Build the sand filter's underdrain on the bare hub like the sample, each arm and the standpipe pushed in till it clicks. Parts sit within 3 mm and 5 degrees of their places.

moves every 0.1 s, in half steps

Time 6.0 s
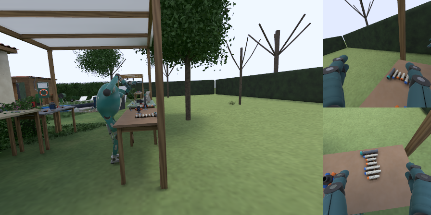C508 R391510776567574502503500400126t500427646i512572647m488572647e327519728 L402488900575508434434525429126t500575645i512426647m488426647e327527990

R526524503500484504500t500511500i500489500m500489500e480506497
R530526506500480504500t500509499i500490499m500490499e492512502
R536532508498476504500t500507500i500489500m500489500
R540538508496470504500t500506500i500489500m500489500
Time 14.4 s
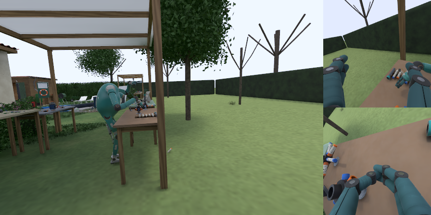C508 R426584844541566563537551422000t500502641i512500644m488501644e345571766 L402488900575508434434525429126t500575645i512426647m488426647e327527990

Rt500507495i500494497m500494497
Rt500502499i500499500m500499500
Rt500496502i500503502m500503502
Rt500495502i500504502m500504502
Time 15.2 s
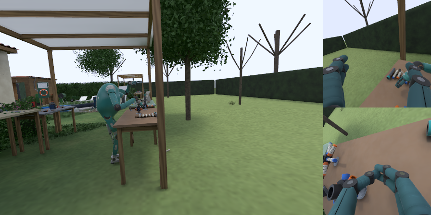C508 R426584844541566563537551422000t500498642i512502645m488503645e345571766 L402488900575508434434525429126t500575645i512426647m488426647e327527990

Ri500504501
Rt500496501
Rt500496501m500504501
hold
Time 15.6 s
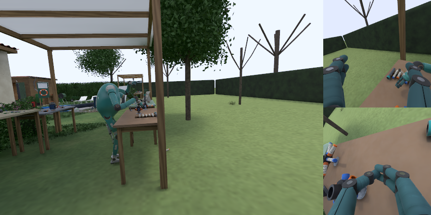C508 R426584844541566563537551422000t500498642i512502645m488504645e345571766 L402488900575508434434525429126t500575645i512426647m488426647e327527990

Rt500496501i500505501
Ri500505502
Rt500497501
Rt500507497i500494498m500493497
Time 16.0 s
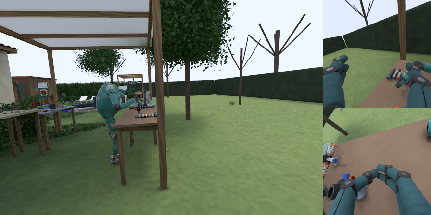C508 R426584844541566563537551422000t500494642i512507647m488507646e345571766 L402488900575508434434525429126t500575645i512426647m488426647e327527990

Rt500521488i500482491m500482491
Rt500496503i500500501m500500501
Rt500494504
Rt500492503i500503501m500503501
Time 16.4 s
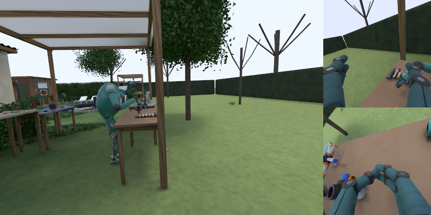C508 R426584844541566563537551422000t500496643i512505647m488505646e345571766 L402488900575508434434525429126t500575645i512426647m488426647e327527990

R495496490496498496500t500493501i500504500m500504500
R487488477493494490500t500488501i500511501m500511501
R482486465485490479500t500483501i500518501m500518501
R480490461476484471500t500484501i500518500m500517500
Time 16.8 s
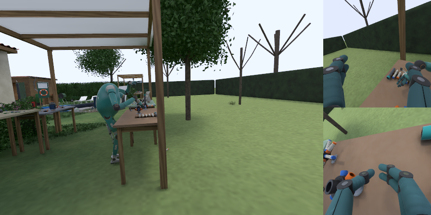C508 R424582840544566561544543421014t500483645i512514648m488514647e342569761 L402488900575508434434525429126t500575645i512426647m488426647e327527990

R478496457470480466500t500490500i500512499
R479498451464476462500t500496500
R477502447462476462500i500502500
R477504445460476464500
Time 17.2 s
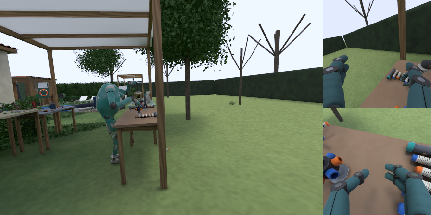C508 R420582831552567553562513422035t500473645i512526647m488525647e335563751 L402488900575508434434525429126t500575645i512426647m488426647e327527990

R477508443458474466500t500501500i500499500
R479510441456474468500
R479512439453474471500
R477512439451474475500m500499500
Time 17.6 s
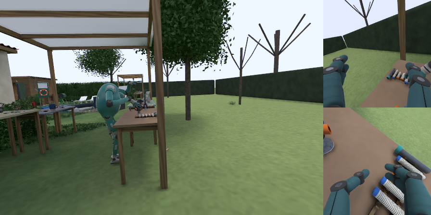C508 R415584818561568542573473437034t500474645i512525647m488526647e326554741 L402488900575508434434525429126t500575645i512426647m488426647e327527990

R477514441451474481500
R477516441449472485500
R479516445449472489500e498432468
R483518447448472493500
